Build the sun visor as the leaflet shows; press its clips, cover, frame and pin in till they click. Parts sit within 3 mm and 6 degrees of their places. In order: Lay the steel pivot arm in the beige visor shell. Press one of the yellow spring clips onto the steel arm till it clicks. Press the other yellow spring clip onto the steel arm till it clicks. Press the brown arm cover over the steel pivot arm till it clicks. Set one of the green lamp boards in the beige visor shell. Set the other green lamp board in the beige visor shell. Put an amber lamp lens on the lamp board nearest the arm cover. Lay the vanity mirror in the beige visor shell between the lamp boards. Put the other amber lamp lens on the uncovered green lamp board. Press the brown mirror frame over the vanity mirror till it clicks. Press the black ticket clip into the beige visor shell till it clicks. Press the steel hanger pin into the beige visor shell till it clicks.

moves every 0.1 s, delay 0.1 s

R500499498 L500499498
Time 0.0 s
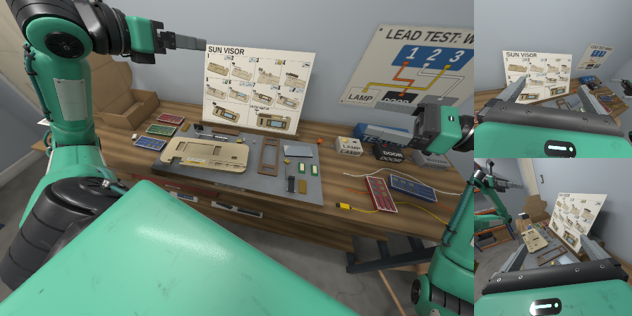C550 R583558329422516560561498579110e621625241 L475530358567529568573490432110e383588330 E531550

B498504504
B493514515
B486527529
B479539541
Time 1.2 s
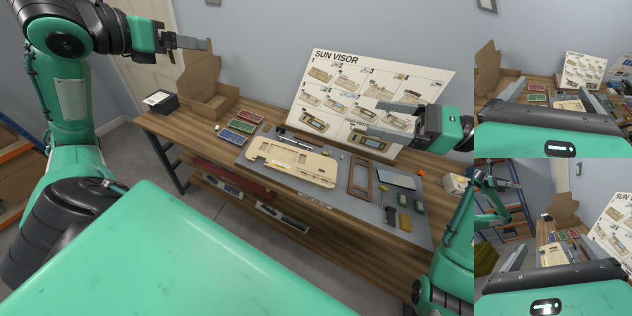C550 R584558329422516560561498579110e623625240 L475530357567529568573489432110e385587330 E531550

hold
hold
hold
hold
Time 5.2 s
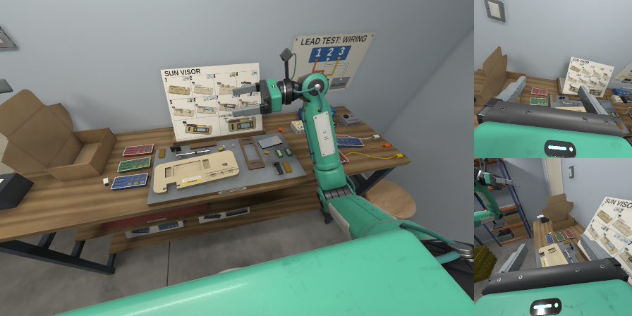C548 R501561359402519501501500600110e590626314 L394533314495534594599489509110e341572218 E488548

R516505503498507497500 L498505520497493499500e502501538
R518505504498507497500 L501506522497492499500e504507547
R527508505498510495500 L505512527496489498500e508507555
R537512506497514493500 L509519531494485497500
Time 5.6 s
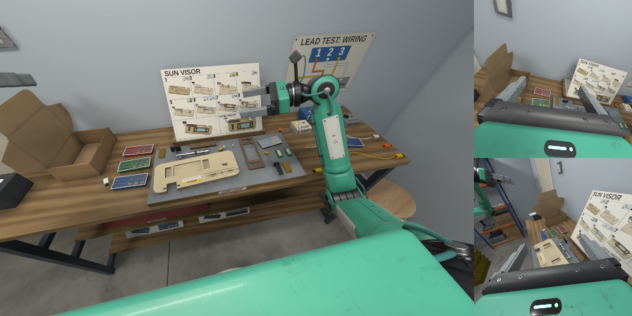C548 R509564360404524511512503599110e598626310 L393535324484538591597489522110e343573236 E488548

R542513508497516493500 L513525531493483496500
R542514508497516493500e530499481 L515528529494482495460e520503557
R542513507496517493500e527498482 L516530526494482494460e516492543
R541513507496517493500e527496482 L516531523494483494460e514484535
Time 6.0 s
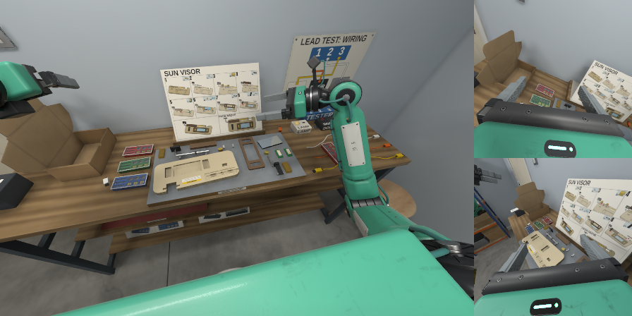C548 R526570364412535532536505593110e611625302 L398547337466549580587485546095e350573260 E488548

R541513507497516492500e526494482 L516532520495483494460e514482531
R542513507497516492500 L518534520495483493460e517481532
R542513506496516493500 L518534520494483493474e517480531
R542514507496517492500 L518535520494483493500e520483532
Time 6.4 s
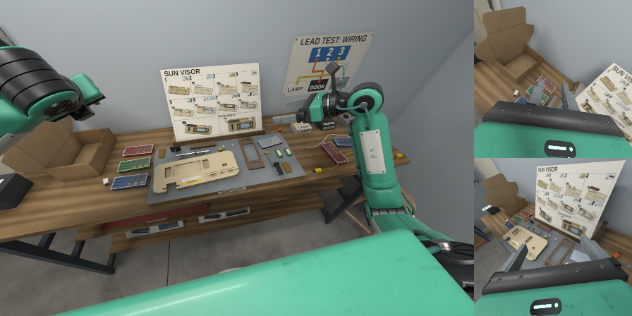C548 R543576367426546550558505581110e622623293 L405562347452559565571482568019e357565274 E488548

R542513507496517492500 L518534519495483493500e522483531
R540512506497516493500 L519534519495483493500e523482531
R533510504497513494500e509496490 L519533518494483493500e525485530
R524507502498509495500e509496493 L519533518494484492500e527492529
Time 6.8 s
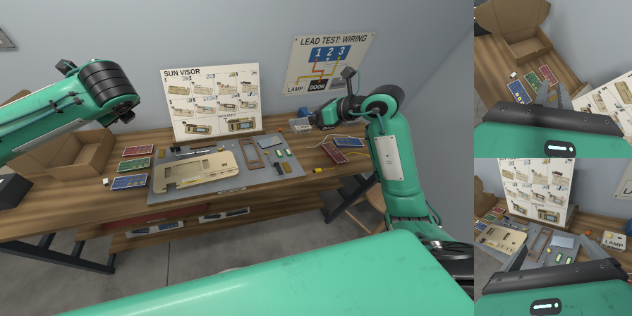C548 R561582371445556562576502565110e629621287 L413577356444568546549483585019e367558286 E488548

R513503501499505497500e507495495 L519534519495483492500e529496528
Re503497499 L520534518495483493500e530493527
L521534518495484493500e532489526
L520533519495484493500e533485524
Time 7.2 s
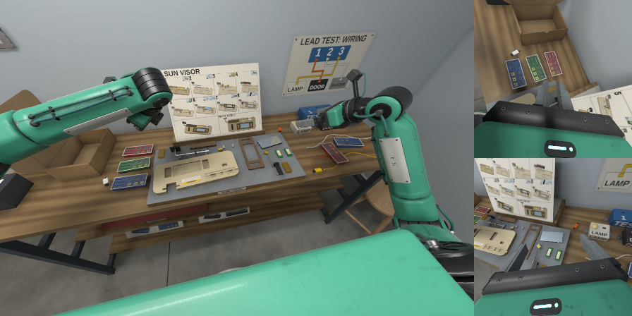C548 R566584371451559565580500560110e631620285 L421591364442577525524487596019e379554298 E488548

L520533519495483492500e535486523
L520532518495483492500e537488522
L520533518495483493500e540494522
L519531518495485493500e538507520
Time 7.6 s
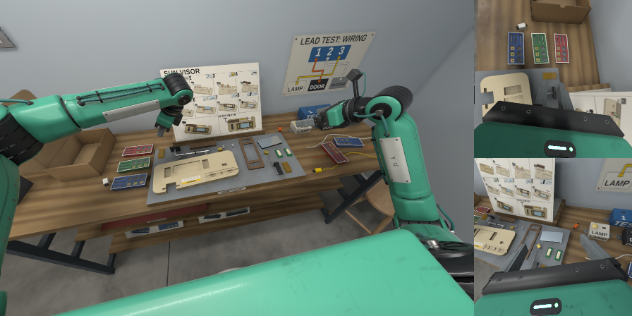C548 R565583371451559565580500560110e631619285 L430606373447585504497494600019e395549307 E488548

L516526514496487494500e531516515
L512520510498490495500e524516511
L506512505e512511505
L502506500500499499500
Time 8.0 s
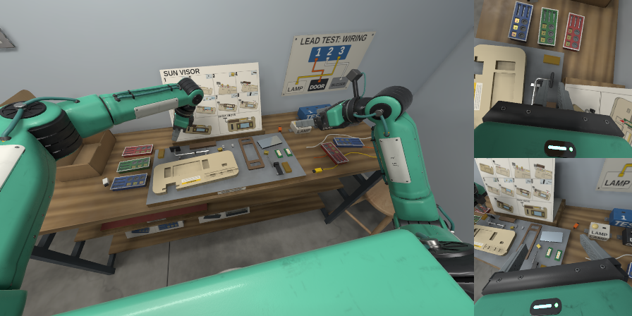C548 R565583371451559565580500560110e631619285 L436616379454588490479500598019e405554312 E488548

L499503498
L499503498
hold
L499500499
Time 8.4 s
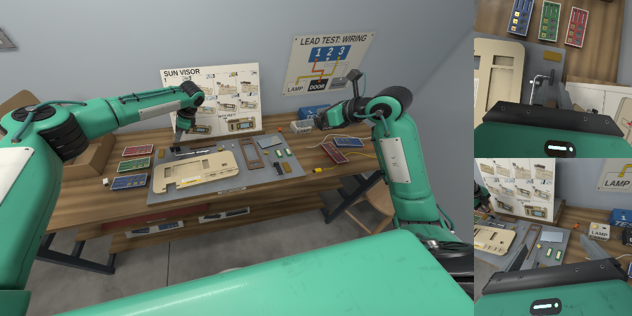C548 R565583371451559565580500560110e631619285 L437619379454588490479500598019e405556312 E488548

hold
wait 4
R498498498 L499499498
L498498497
R499498498
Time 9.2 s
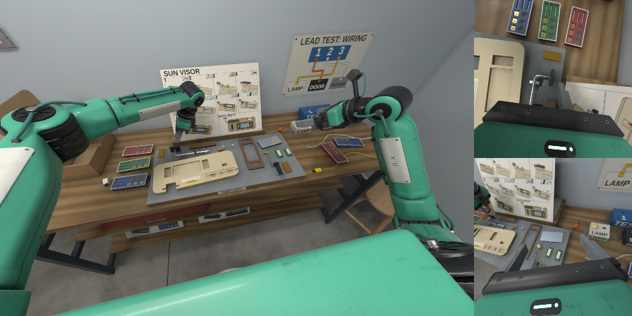C548 R565583371451559565580500560110e631619285 L436619379454588490479500598019e404555312 E488548

L499499499
hold
L498501498
L491508496
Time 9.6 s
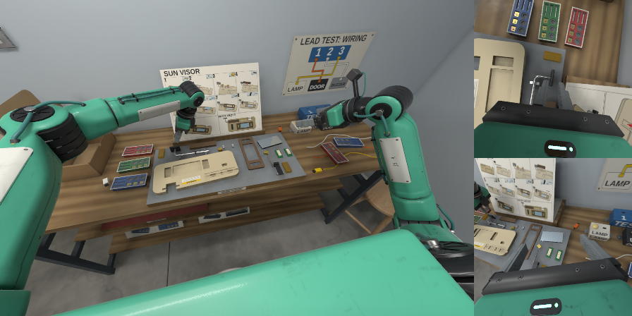C548 R565583371451559565580500560110e631619285 L436618379454588490479500598019e404556312 E488548

L483516494499499499500
L485521495
L492520497
L497514498
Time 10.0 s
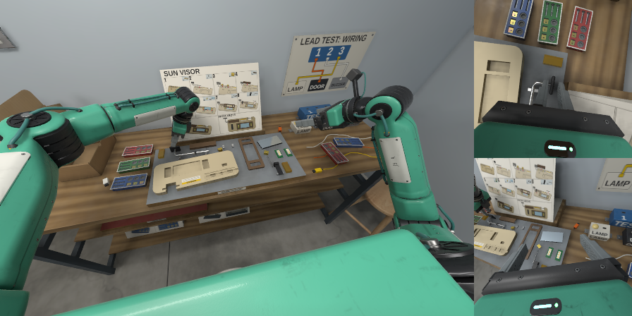C548 R565583371451559565580500560110e631619285 L431626377455589489478501598019e401560311 E488548

L499505499
L500501499
hold
hold
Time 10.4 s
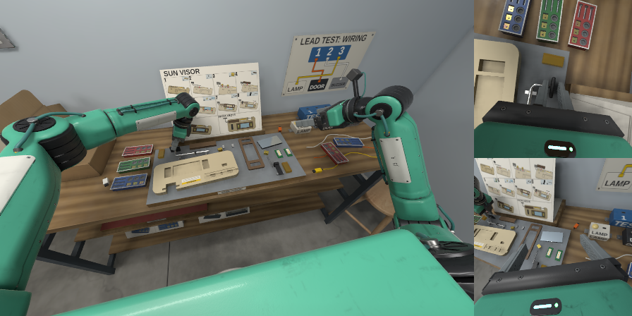C548 R565583371451559565580500560110e631619285 L431629377455589489478501598019e401561311 E488548

hold
L499499499500500499480
hold
hold
hold
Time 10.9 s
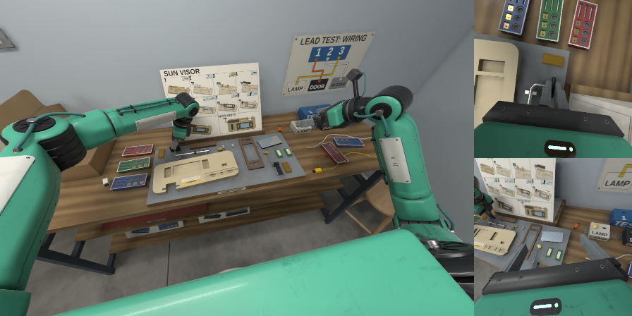C548 R565583371451559565580500560110e631619285 L431629377456589489478502598007e400561310 E488548

L500497498
L500492498
L499487499
L500485499500501500500
L502485497500504500500
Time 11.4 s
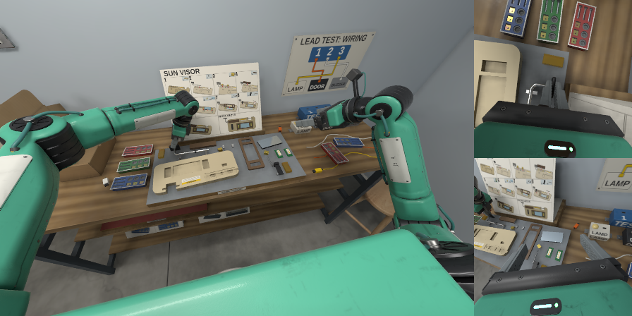C548 R565583371451559565580500560110e631619285 L431625377456589489479501598007e400559310 E488548

L506486496500508500500e500490500
L510488495500513500500e500488500
L514491493500516500500
L516496492500518500500
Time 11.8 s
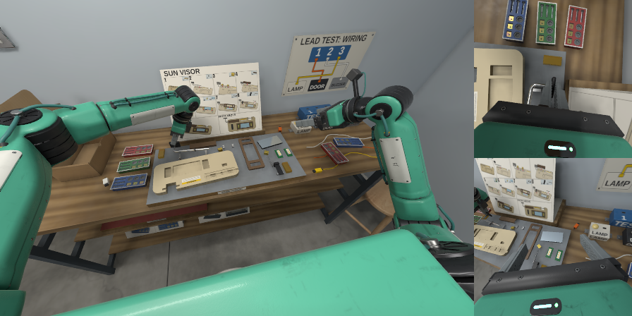C548 R565583371451559565580500560110e631619285 L435620376454589496493501600007e399554310 E488548

L516498493500519500500
L516499493500520500500
L516499492500519500500
L517499492500519500500
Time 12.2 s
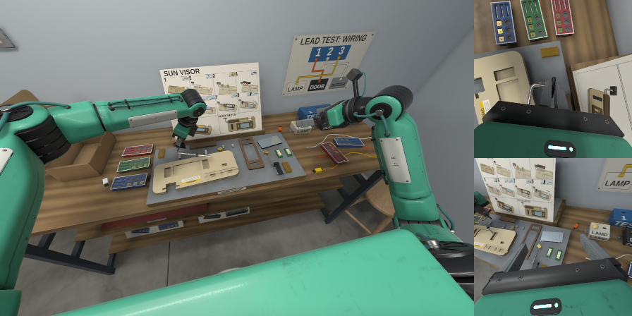C548 R565583371451559565580500560110e631619285 L442620373455589509522501597007e397553309 E488548

L517499492500519499500
L517499492500520499500
L517499492500519500500e499494499
L517499492500519500500
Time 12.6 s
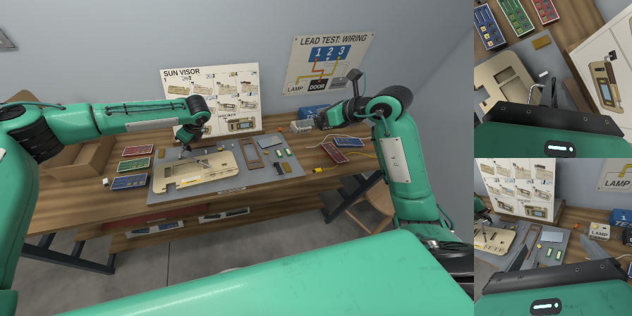C548 R565583371451559565580500560110e631619285 L449620370460589522549501587007e396551308 E488548

L518499492500519500500
L517499492500519500500
L518499492500519499500
L518499492500519499500
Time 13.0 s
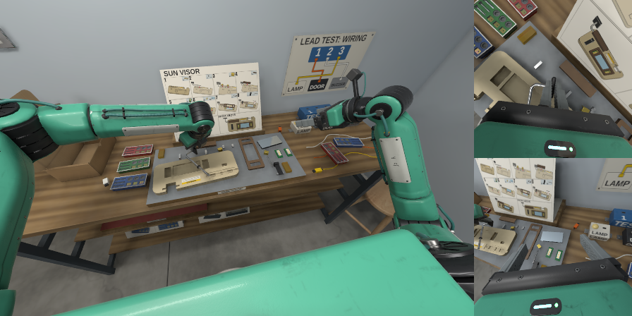C548 R565583371451559565580500560110e631619285 L457619367467589533572501570007e395550307 E488548

L518500491500520500500
L518499491500519500500
L518499491500519500500
L518499491500519500500
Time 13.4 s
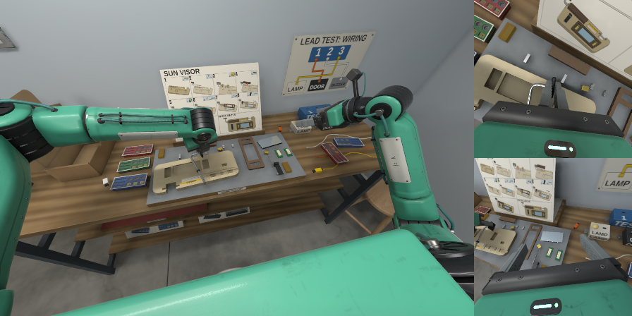C548 R565583371451559565580500560110e631619285 L465620364478589541589501546007e394550307 E488548

L518499491500520500500
L519499491500520499500
L518499490500519499500e499497499
L518499490500519500500
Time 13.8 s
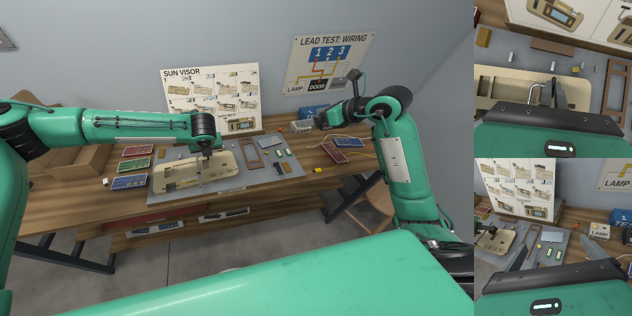C548 R565583371451559565580500560110e631619285 L474620361491589545598500519007e393549307 E488548

L519499490500519500500
L519499490500519500500
L518499489500519499500
L518499489500519499500
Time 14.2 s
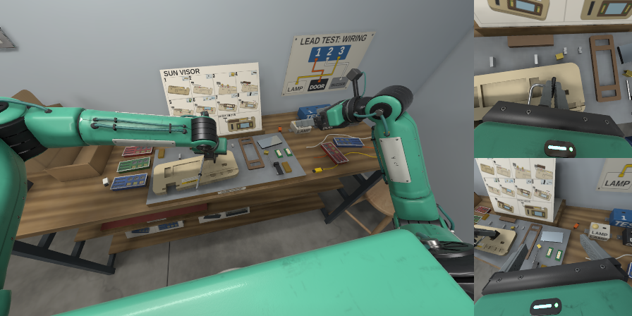C548 R565583371451559565580500560110e631619285 L482620357504589546599501490007e393549306 E488548

L517499489500519500500
L518499489500520500500
L518499489500520500500
L518499489500519500500
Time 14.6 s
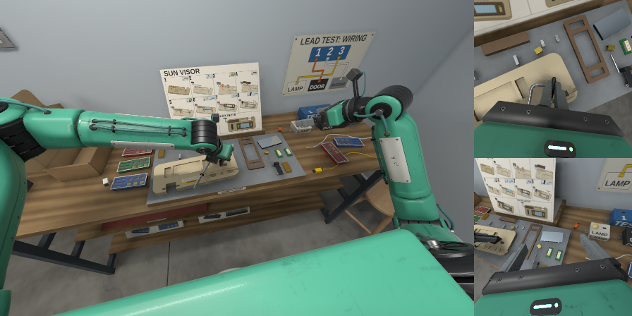C548 R565583371451559565580500560110e631619285 L490620353518588543592500462007e393549307 E488548

L518499489500519500500
L518499489500520499500
L517499488499519499500
L517499488500519500500
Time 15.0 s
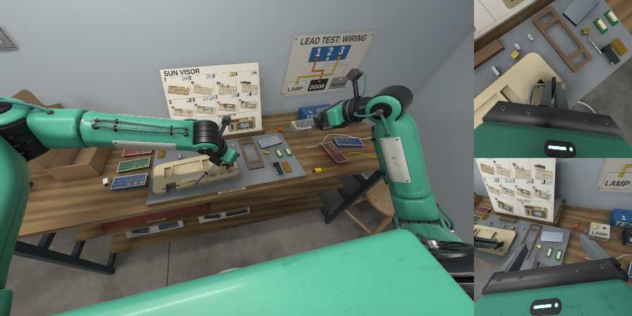C548 R565583371451559565580500560110e631619285 L498620349530588536578500437007e394549307 E488548

L518499488500520500500
L518499488500520500500
L517499488500519500500
L517499487500519500500
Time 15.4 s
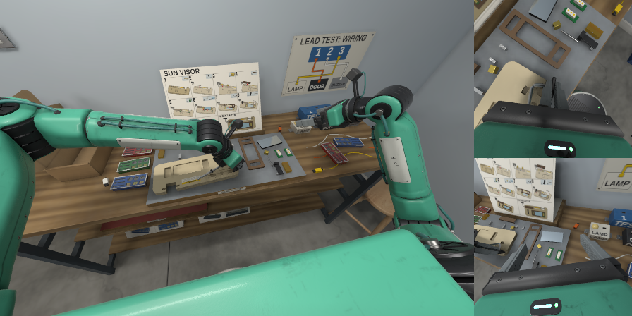C548 R565583371451559565580500560110e631619285 L506620344538589526556500417007e397550309 E488548

L517500487500519499500
L514503489500516499500
L509507492500512500500
L505508495500508500500
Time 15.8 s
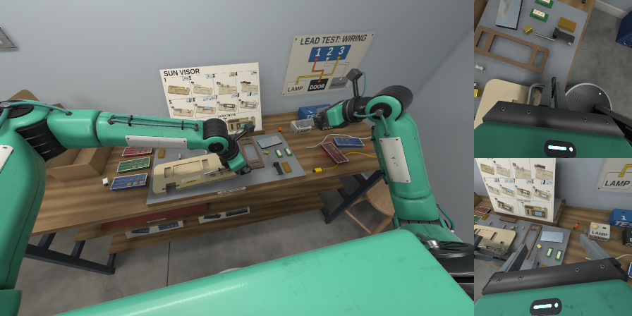C548 R565583371451559565580500560110e631619285 L513621339544588516534500406007e400553310 E488548

L502507497e505502502
L500504498e502501501
L499502498e500502500
Re499500500 L499502499
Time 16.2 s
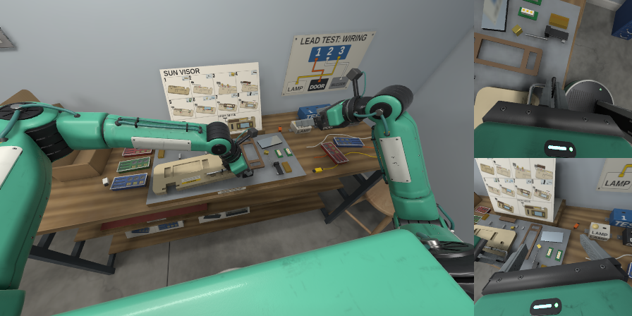C548 R565583371451559565580500560110e631619286 L514624339545588513529500404007e401554311 E488548

L499501499
hold
hold
hold
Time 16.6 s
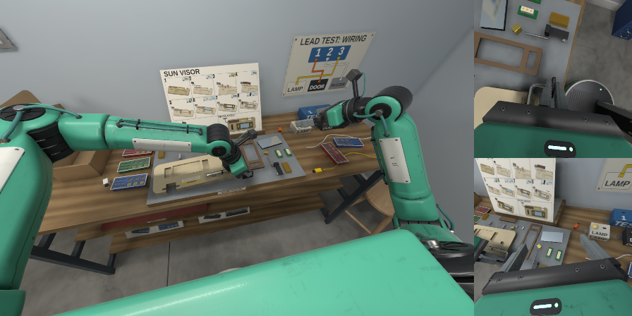C548 R565583371451559565580500560110e631619285 L514625339545588513529500404007e401554311 E488548

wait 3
L497499500
L496500501500501500500
hold
L499500500e500497500
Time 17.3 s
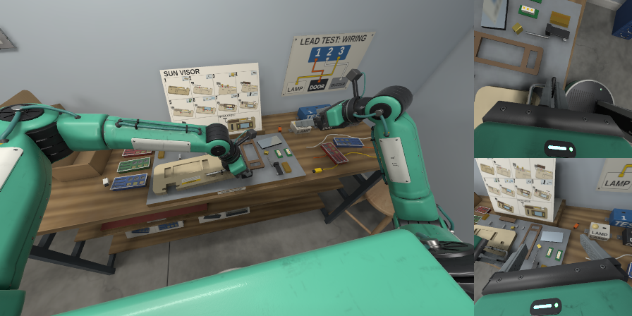C548 R565583371451559565580500560110e631619285 L513625339545588513528500404007e400554311 E488548

L499501499
L499503499
L499504498
L499505499
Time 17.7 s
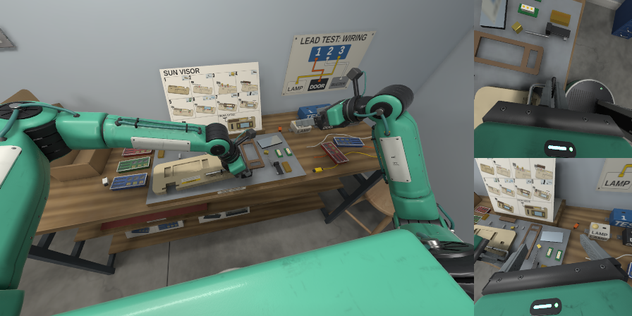C548 R565583371451559565580500560110e631619286 L513625339545588513528500404007e401553311 E488548

L500505499
L500505499
hold
hold
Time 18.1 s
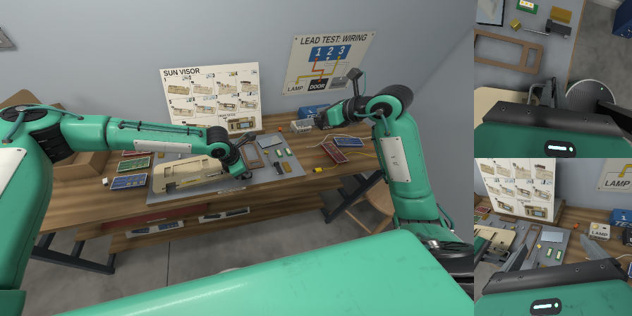C548 R565583371451559565580500560110e631619286 L513628339545588513528500404007e401555311 E488548

hold
R494505499500505500500 L499499499500500500510
R488512499499510500500 L499498499500500500509
R483518499498514500500 L499493499
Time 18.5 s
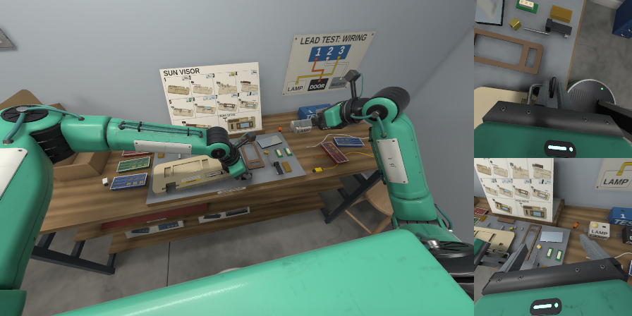C548 R563586371455559567584501555110e629621286 L513628339545588513528499404016e401555311 E488548

R481521500498517499500 L497487499
R479523500499518499500 L488484498501497499500
R479523499499519499500 L476484498502494498500
R478523498498519500500 L462483497503491497500
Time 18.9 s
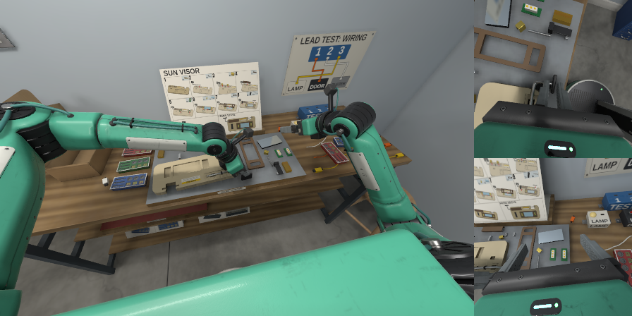C548 R554596372475561575595501531110e621626289 L508622339546587516532500405016e395552308 E488548

R478522499498518500460e474511513 L452482497504489496514e455490473
R479523499498518499460e483501515 L448482497505488496500e452491468
R479523498498518499460e497484523 L448483497504488496500e454494464
R480521498498517500460e513461535 L451484497504488497500
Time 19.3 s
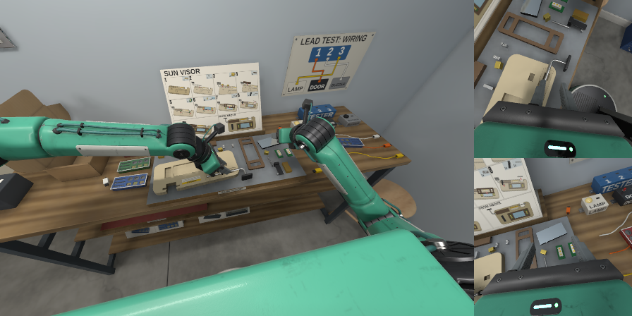C548 R546607372496564577600502504064e615627296 L487615339547583529548504412030e376548295 E488548

R482521498498517500470e516446543 L453484497504488497500
R483523498498517500500e504449544 L452484497504488496500
R482523498498517499500e487463541 L449483498504488496500
R484519497498515499500e479480531 L448482497504488496500
